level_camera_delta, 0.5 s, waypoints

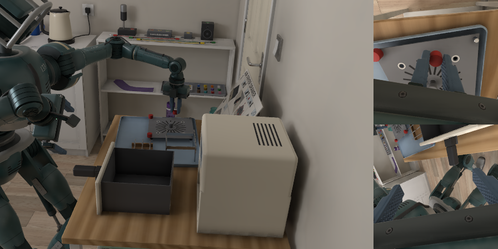R -301 508 959, 17 70 69, -4 71 -71, 110. L -12 741 1642, 0 100 0, 94 0 -33, 20. Base. Camera 1587, 2 44 90, 100 -5 0

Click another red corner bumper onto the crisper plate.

R500499501 L564504508500437500480 B500500500
